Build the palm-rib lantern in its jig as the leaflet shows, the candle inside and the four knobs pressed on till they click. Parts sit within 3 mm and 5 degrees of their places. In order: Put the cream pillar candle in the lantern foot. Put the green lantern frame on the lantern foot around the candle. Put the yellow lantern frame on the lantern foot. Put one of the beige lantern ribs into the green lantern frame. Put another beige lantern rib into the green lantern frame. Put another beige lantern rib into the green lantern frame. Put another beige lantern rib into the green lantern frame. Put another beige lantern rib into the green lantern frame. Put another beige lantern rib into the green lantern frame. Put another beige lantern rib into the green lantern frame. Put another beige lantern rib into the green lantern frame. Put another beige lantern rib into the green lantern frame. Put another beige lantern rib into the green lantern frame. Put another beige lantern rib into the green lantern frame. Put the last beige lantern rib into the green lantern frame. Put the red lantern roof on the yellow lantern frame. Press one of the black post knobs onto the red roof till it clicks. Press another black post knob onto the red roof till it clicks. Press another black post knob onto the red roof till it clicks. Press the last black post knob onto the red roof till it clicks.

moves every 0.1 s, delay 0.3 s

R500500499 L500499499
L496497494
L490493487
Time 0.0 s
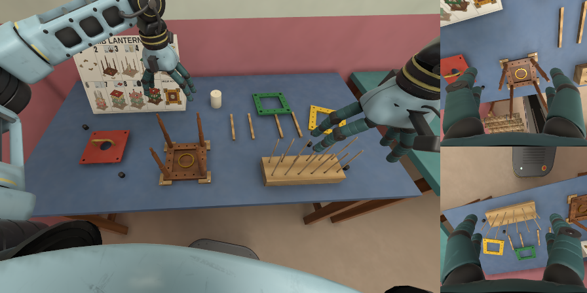C557 R562567300500600500401500516112t519434631i519566631m481566631r481434631e607500238 L460584358500600500599500484112t519566631i519434631m481434631r481566631e405540306

L481488476
L472482466
L466479459
L463476456
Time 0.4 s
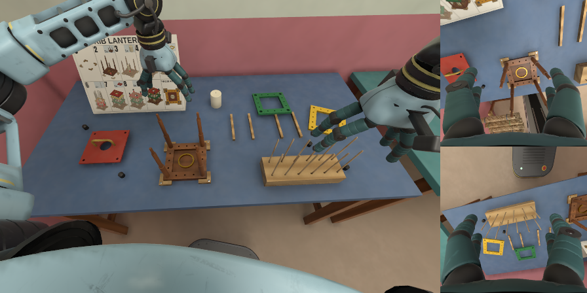C557 R562568300500600500401500516112t519434631i519566631m481566631r481434631e607500238 L459583356500600500599500484112t519566631i519434631m481434631r481566631e404540305

L462476454
L462476454
L466478458
L471482465
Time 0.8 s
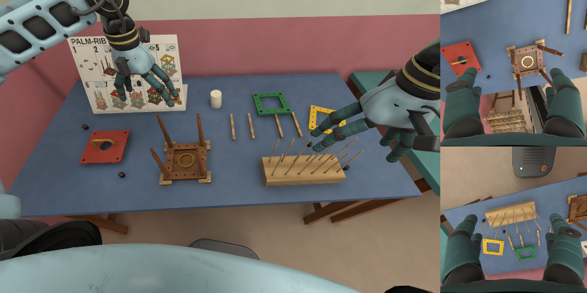C557 R563568300500600500401500516112t519434631i519566631m481566631r481434631e607500238 L448576343500600501599500484112t519566631i519434631m481434631r481566631e393540296

L480487476
hold
hold
L500499498
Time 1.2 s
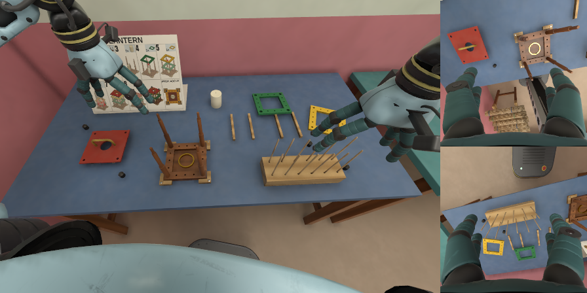C557 R563568300500600500401500516112t519434631i519566631m481566631r481434631e607500239 L438569330501600501599500484112t519566631i519434631m481434631r481566631e383540284

hold
R500499498
R500499498
hold
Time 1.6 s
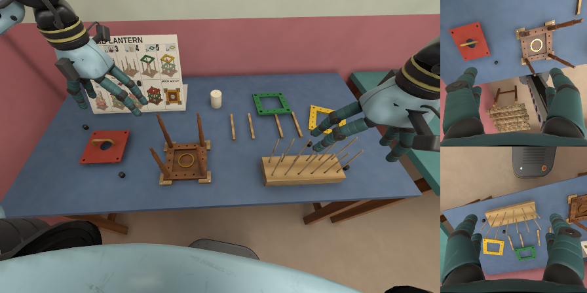C557 R563568300500600500401500516112t519434631i519566631m481566631r481434631e607500239 L436568328500600500599500484112t519566631i519434631m481434631r481566631e382540281

L500499498
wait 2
L500499498
B503501503
B512504509
B525509518
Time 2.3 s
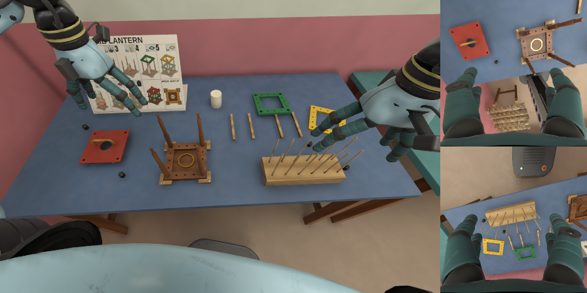C557 R563567300500600500401500516112t519434631i519566631m481566631r481434631e607500239 L436568328500600500599500484112t519566631i519434631m481434631r481566631e382540281

B537514526
B545518533
B551520538
B553521540
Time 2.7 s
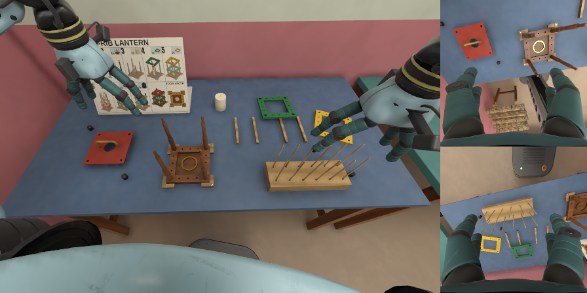C556 R562567301500600500401500516112t519434631i519566631m481566631r481434631e607500238 L436568329500600501599500484112t519566631i519434631m481434631r481566631e382540283

B552521539
B548519535
B541516530
B530512522
